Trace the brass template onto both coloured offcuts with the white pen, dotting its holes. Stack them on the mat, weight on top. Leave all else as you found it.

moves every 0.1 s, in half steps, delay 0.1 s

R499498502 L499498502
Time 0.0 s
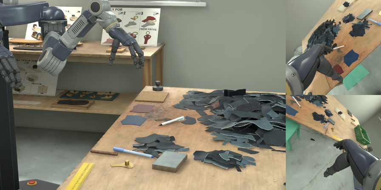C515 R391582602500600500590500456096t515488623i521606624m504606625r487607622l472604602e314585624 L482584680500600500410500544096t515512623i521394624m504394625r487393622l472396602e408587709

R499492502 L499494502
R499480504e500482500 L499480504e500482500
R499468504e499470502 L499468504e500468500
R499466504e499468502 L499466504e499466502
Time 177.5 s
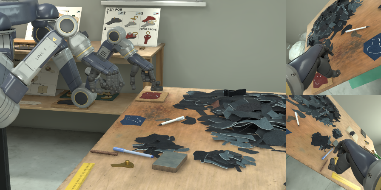C515 R471592594500600500599500488010t518529606i518565608m506543574r490540566l478539559e397592563 L499613703500600500403500523040t515491624i515416625m506457574r491460566l479461559e437627727

L478496407498502499500
L479498415500502500500
L482498427500502500500
L486498441
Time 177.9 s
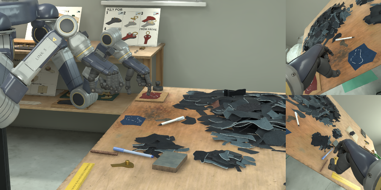C515 R471592594500600500599500488010t518529606i518565608m506543574r490540566l478539559e397592563 L495613685500600500403500524040t515491624i515416625m506457574r491460566l479461559e438626721

L488498452498502499500
L489498463
L492498474500502500500
L496498488
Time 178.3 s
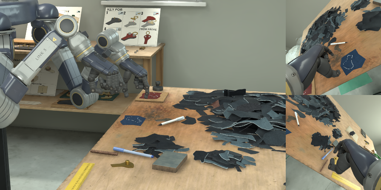C515 R471592594500600500599500488010t518529606i518565608m506543574r490540566l478539559e397592563 L493612675501600500403501525040t515491624i515416625m506457574r491460566l479461559e439624716

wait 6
L499500504
hold
hold
L499498502
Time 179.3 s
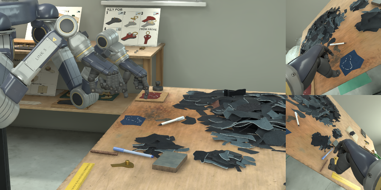C515 R471592594500600500599500488010t518529606i518565608m506543574r490540566l478539559e397592563 L493612674501600500403501526040t515491624i515416625m506457574r491460566l479461559e439624716

hold
L499500502
L496510494500498500500
L492520485500496500500
L489532475500494500500
L487540468500494500500
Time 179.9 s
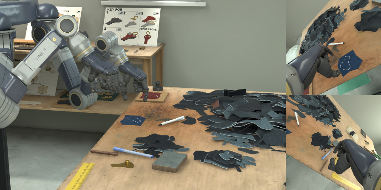C515 R471592594500600500599500488010t518529606i518565608m506543574r490540566l478539559e397592563 L492617671500600500403500523040t515491624i515416625m506457574r491460566l479461559e436625716

L488542471498494499500
L490542478498494499500
L494538487
L497534495500498500500
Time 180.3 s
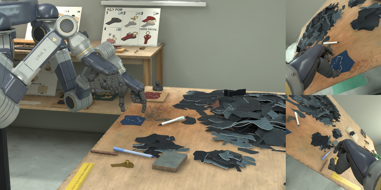C515 R471592594500600500599500488010t518529606i518565608m506543574r490540566l478539559e397592563 L490625666500600500402501519040t515491624i515416625m506457574r491460566l479461559e432628716

L498526499
L497516501
L499508504
L499502504
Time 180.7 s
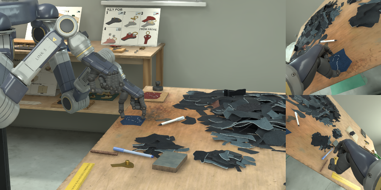C515 R471592594500600500599500488010t518529606i518565608m506543574r490540566l478539559e397592563 L490630665500600500402500519040t515491624i515416625m506457574r491460566l479461559e429629718

hold
hold
L499502502
L499506502
L499508502
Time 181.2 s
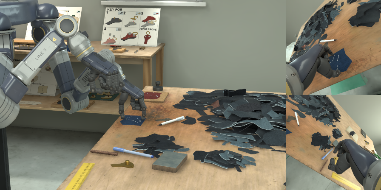C515 R471592594500600500599500488010t518529606i518565608m506543574r490540566l478539559e397592563 L490631665500600500402500519040t515491624i515416625m506457574r491460566l479461559e428630719

L499506502
L497506501
L497508501t501499500
hold
L499508502t501499501
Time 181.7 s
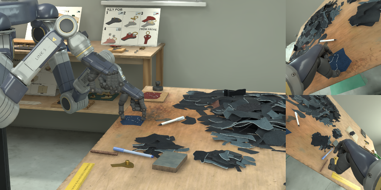C515 R471591594500600500599500488010t518529606i518565608m506543574r490540566l478539559e397592563 L490631665501600499402501519040t514491624i515416625m506457574r491460566l479461559e428630719

hold
Li501499501
Lt501496500i500505500
L497510501t501490500i500512500
hold
L497512503t501500500i501502500
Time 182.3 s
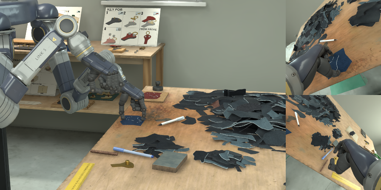C515 R471592594500600500599500488010t518529606i518565608m506543574r490540566l478539559e397592563 L490631665501600499402501519040t514492624i514417625m506457574r491460566l479461559e428630719

Lt502488499i502510499m500500499r500500498l500499499
Lt502477497i503521496m500500497r500500497l500500497
Lt503468495i504529494l501500497
Lt503468494i504528493m500500497r500500497l501499497
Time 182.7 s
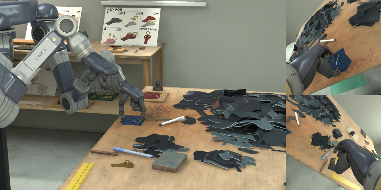C515 R471591594500600500599500488010t518529606i518565608m506543574r490540566l478539559e398592563 L490631665500600499402501519021t515481624i516434623m506456572r491460564l479461557e428630719

Lt503472493i503520494m500500497r499500497l501499497
Lt501484495i501512496m500500497
L499498502t500489497i500509498m500500497r500500497l500500498
Li501510497m500500497r500499497l500500498
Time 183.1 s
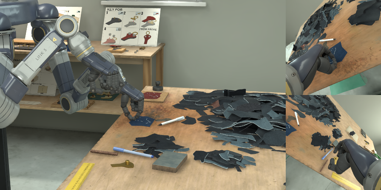C515 R471592594500600500599500488010t518529606i518565608m506543574r490540566l478539559e398592563 L490632665500600500402500519000t516459619i518449620m506456568r490460561l479460554e427630719

Lt501488496i501512496m500500497l500500498
Lt502486495i502513495m500500497r500499497l500499498
Lt502485494i502514494m500500497
Lt502485494m500499498r500499498
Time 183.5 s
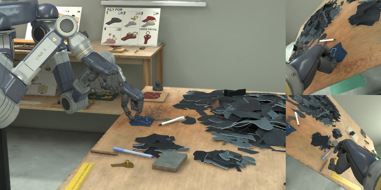C515 R471591594500600500599500488010t518529606i518565608m506543574r490540566l478539559e397592563 L490632665500600500402501519000t516459621i517450621m507456565r490459558l479460552e428630719

Lt499510503i497486504m500500504r500500503l500501503
L497502501t499515504i494478505m500500511r500501509l501502508
Li493475504
Lt500511502i493477502
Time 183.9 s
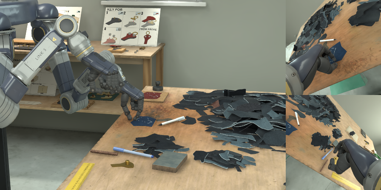C515 R471591594500600500599500488010t518529606i518565608m506543574r490540566l478539559e397592563 L490631665501600499402501519003t515467623i517441624m507457571r490460562l479461557e428630719

Lt500507501i494483501l500500501
Lt500506501i496488501
hold
Li497495500
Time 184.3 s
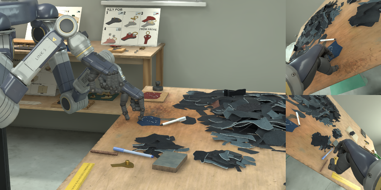C515 R471591594500600500599500488010t518529606i518565608m506543574r490540566l478539559e398592563 L490631665501600499402501519018t515474624i514426626m507456574r490460566l479461559e428630719

Li498498500
Lt500503500i498499500
L499502504i498501500
L497494503i499502500
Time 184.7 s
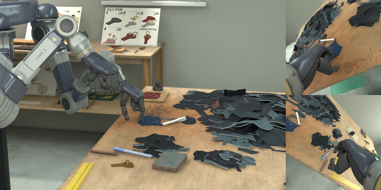C515 R471592594500600500599500488010t518529606i518565608m506543574r490540566l478539559e398592563 L490631665501600499402501519021t515476625i514425626m507456574r490460566l479461559e428630719

L499484504t500499500i499504500
L499474502t500504500i500499500
L510478501500496500500t500512500i501491500
L523486499500494500500
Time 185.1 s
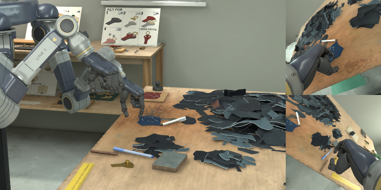C515 R471591594500600500599500488010t518529606i518565608m506543574r490540566l478539559e398592563 L491627665500600500402500518025t515480625i514424626m507456574r490460566l479461559e431628717

L539488498499490502500i501493499
L549488497500486500500
L552492496500486500500
L547498497500488500500
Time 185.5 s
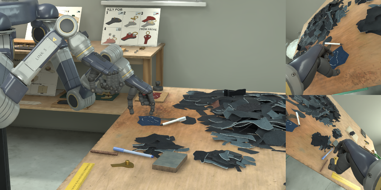C515 R471592594500600500599500488010t518529606i518565608m506543574r490540566l478539559e397592563 L500625665500600500401500510037t515489625i515418625m507456574r490460566l479461559e435625714

L532510500500492500500
L512522502
L501524503
L499518502
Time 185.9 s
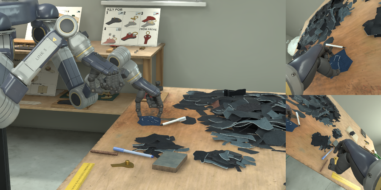C515 R471592594500600500599500488010t518529606i518565608m506543574r490540566l478539559e397592563 L505628664499600500400499505037t515489625i515417625m507456574r490460566l479461559e438623713

L497510501
hold
hold
hold
L501502503
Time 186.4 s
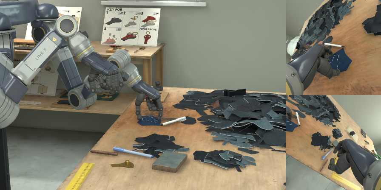C515 R471592594500600500599500488010t518529606i518565608m506543574r490540566l478539559e397592563 L505630664499600500400499505037t515489625i515417625m507456574r490460566l479461559e437624714

L501506503
L501508503
L497508501
L493508502
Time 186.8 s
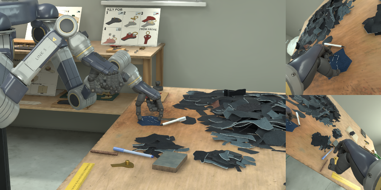C515 R471591594500600500599500488010t518529606i518565608m506543574r490540566l478539559e397592563 L506631664500600500400500505038t515489625i515418625m507456574r490460566l479461559e437624714

L484508503
L475508505t501500500
L467508504i501502501
L463508503t501503500
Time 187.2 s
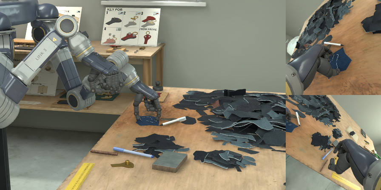C515 R471592594500600500599500488010t518529606i518565608m506543574r490540566l478539559e397592563 L502631664500600500400500505036t515486624i515415625m507456574r490460566l479461559e435626714

L463508503
L469508505t500504500i500504500
L473508504t500501500i500501500
L482508505t500493500i500506500m500500499r500500499
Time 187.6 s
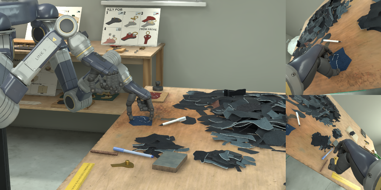C515 R471592594500600500599500488010t518529606i518565608m506543574r490540566l478539559e397592563 L497631664500600500400500505036t515487624i515416626m507456574r490460566l479461559e432627715

L488508504t501487499i501511499m500500497r500500497l500500497
L493510502t500487499i501514499l501500497
L497512503m500500497r500500497
Lt500491499i501509499m500500497r500500497l501499497
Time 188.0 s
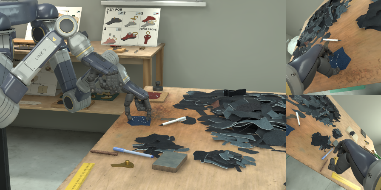C515 R471591594500600500599500488010t518529606i518565608m506543574r490540566l478539559e397592563 L495631665500600499400500505030t515483624i515420625m507456571r490460563l479461557e431628716

Lt500493499i500506499m500500497
Li500504500m500500497r500500497
Lt500495500i500502500m500500497r499499498l500499499
L499512504t500493500i500504500m500500499r499499500l500499500
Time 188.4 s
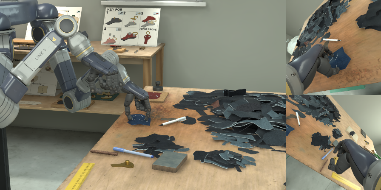C515 R471591594500600500599500488010t518529606i518565608m506543574r490540566l478539559e397592563 L495631664500600499400500505028t515482624i515422625m507456568r491460560l479460554e431628716

Lt501484498i501513499
Lt502474494i503523495m500500499r500499500
Lt502469491i503528493m500500498r500499498l500500498
Lt502473491i503525492m500500497
Lt501482494i502517494r500499497
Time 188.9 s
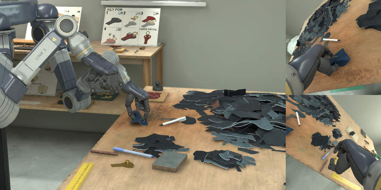C515 R471592594500600500599500488010t518529606i518565608m506543574r490540566l478539559e398592563 L495631665500600500400500505003t516464621i517437623m507456566r490459560l479459554e431628716

Lt501489497i502514496m500499498l500499498
Lt501490498i502512497m500499498r500499498
L497508503t500495499i501509498
Lt500498501i500506499
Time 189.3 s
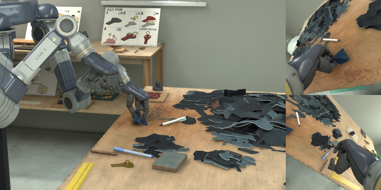C515 R471591594500600500599500488010t518529606i518565608m506543574r490540566l478539559e398592563 L495631665500600500400500505000t516457620i517441623m507455563r490458557l478459551e431628716

Lt500501502i500503500
Lt500503502i500500501
L499502504t500503502i500499501m500500501r500500501l500500501
L499494504t500503501i500498501m500501503r500501502l501501502
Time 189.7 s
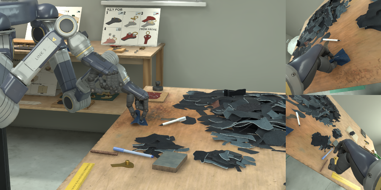C515 R471591594500600500599500488010t518529606i518565608m506543574r490540566l478539559e397592563 L495631665500600500400500505000t516461622i516440624m507455563r490457556l478458551e431628716

L499484502i499499500m500501504r500501503l501501503
L497472501m500501505r500501503l501501503
L497456501t499500500i500501500m500500504r500501503l500501503
L498446508i500501500m500500504r500501503l500501503
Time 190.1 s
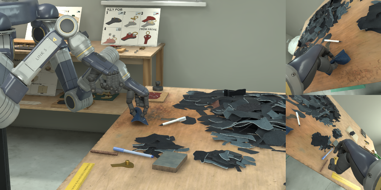C515 R471592594500600500599500488010t518529606i518565608m506543574r490540566l478539559e398592563 L495627665499600500400499505003t516464624i515437625m507457567r490458560l479460554e433627714

L503444530r500501503
L510450558t500499500m499500503
L514468585i500501500r500500502l501500501
L516488604500502500500
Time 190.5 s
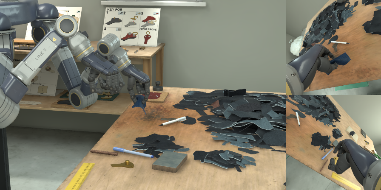C515 R471592594500600500599500488010t518529606i518565608m506543574r490540566l478539559e397592563 L496616673500600500400500505005t515466624i515436625m506457571r490460563l478460557e438623713

L518500611m500500501l500500501
L518500611500502500500l500500501
L518500611
L518500611502502501500
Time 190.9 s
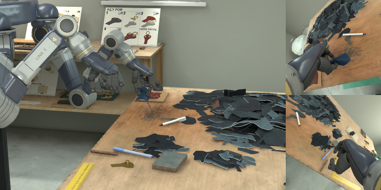C515 R471591594500600500599500488010t518529606i518565608m506543574r490540566l478539559e397592563 L500615700499600500400500507005t515466624i515435626m506457572r490459564l479461558e436627724

L517500609m500500501
L517500609500502500500r500500501
L517500609
L518500605501502498500
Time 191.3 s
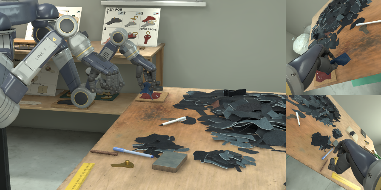C515 R471591594500600500599500488010t518529606i518565608m506543574r490540566l478539559e397592563 L504616724499600500400499508005t515466624i515435626m506457573r490459565l479461558e436627731

L515500595
L512500584
L511498569502500501500
L509498556
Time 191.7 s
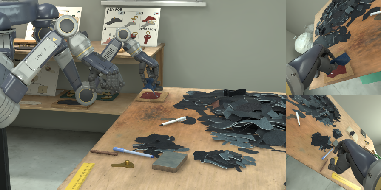C515 R471591594500600500599500488010t518529606i518565608m506543574r490540566l478539559e397592563 L507616742500600500400499509005t515466624i515435626m506457573r490459565l479461558e439626737

L505500542500502500500
L503500530
L501498517
hold
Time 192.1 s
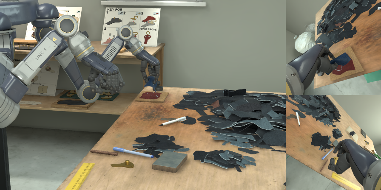C515 R471591594500600500599500488010t518529606i518565608m506543574r490540566l478539559e397592563 L508616749499600500401499510005t515466624i515435626m506457573r490459565l479461558e440625739

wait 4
L498500499
hold
hold
L498498499
hold
hold
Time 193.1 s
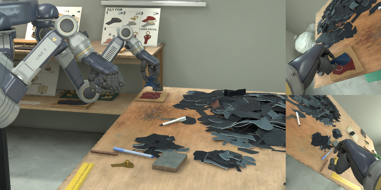C515 R471591594500600500599500488010t518529606i518565608m506543574r490540566l478539559e397592563 L508616749499600500401499510005t515466624i515435626m506457573r490459565l479461558e440625739

L497512501
L496524501
L493530502498502499500
L494528500
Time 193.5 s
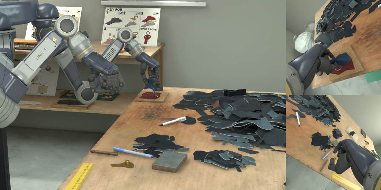C515 R471591594500600500599500488010t518529606i518565608m506543574r490540566l478539559e397592563 L507620749499600500401499511005t515466624i515435626m506457573r490459565l479461558e436627738

L497524501
L499516502t500499500
L497508501t500505501i500497500l500500501
Lt500516501i500487500m500500501r500500501
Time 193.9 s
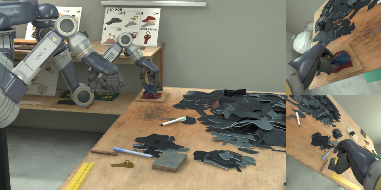C515 R471591594500600500599500488010t518529606i518565608m506543574r490540566l478539559e397592563 L507624749500600500401500511006t515467625i515435626m506457573r490459565l479461558e433629738

Lt500522500i500482500m500500502
L500500500t500520499i500484499
Lt500512499
Li500497500
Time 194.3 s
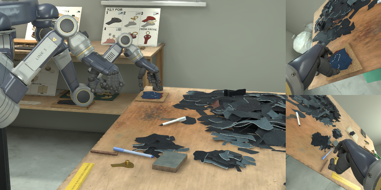C515 R471591594500600500599500488010t518529606i518565608m506543574r490540566l478539559e397592563 L507624749500600500401500511038t515490625i515416625m506457574r490459566l478461559e433629738

hold
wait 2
L497496501
L497480501
L499462504t500495500i500503500
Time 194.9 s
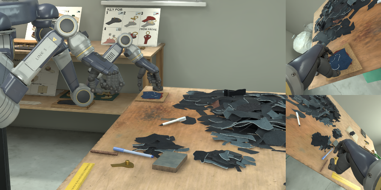C515 R471591594500600500599500488010t518529606i518565608m506543574r490540566l478539559e397592563 L507624749500600500401500511040t515491624i515416626m506457574r490459566l478461559e433629738

L501446515500496500500t500494500i500504500
L506440533500494500500i500504500
L512454565500490500500t500496500i500504500
L518474594500484500500t500497500i500505500
